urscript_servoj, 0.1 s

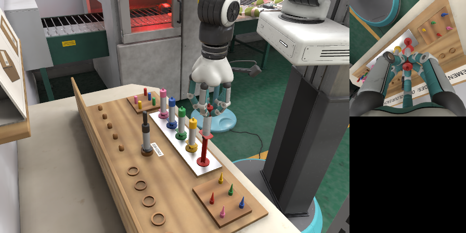R joints -41 28 116 0 37 19, 417 307 216, 0 0 -100, 93 37 0, 17, tips 0 -16 146, 15 -5 145, 10 13 145, -10 14 145, -16 -6 146. Torso joints 789. Base. Camera 554 879 588, -7 -82 -56, -100 8 1
servoj([-0.7077, 0.4811, 2.0247, 0.0028, 0.6374, 0.3287])
rq_move(228)
set_thumb([0.000, -0.016, 0.146])
set_index([0.015, -0.005, 0.145])
set_middle([0.010, 0.013, 0.145])
set_ring([-0.010, 0.014, 0.145])
set_little([-0.016, -0.006, 0.146])
set_torso([0.789])
set_base([0.000, 0.000, 0.0000])

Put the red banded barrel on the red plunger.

servoj([-0.7065, 0.5243, 2.0201, 0.0034, 0.5983, 0.3268])
rq_move(252)
set_thumb([0.000, -0.002, 0.137])
set_index([-0.005, 0.001, 0.132])
set_middle([-0.003, -0.004, 0.132])
set_ring([0.002, -0.005, 0.131])
set_little([0.004, 0.000, 0.133])
set_base([0.000, 0.000, 0.0002])
